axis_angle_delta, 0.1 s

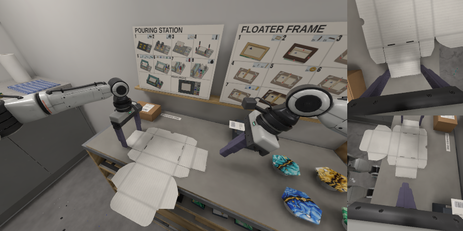R 459 -79 939, 5 42 -91, 99 -11 0, 0. L 494 338 867, 0 0 -100, -100 8 0, 106. Base. Head 16 35. Camera 154 24 1291, 78 23 -58, 28 -96 0

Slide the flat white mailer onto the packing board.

right position: 0.0 0.0 0.0
left position: 0.0 -4.3 0.0; rotation: -0.27 0.16 -0.95 1.1; gripper: 9.7
base: 0.0 0.0 0.0
head: -0.2 0.0
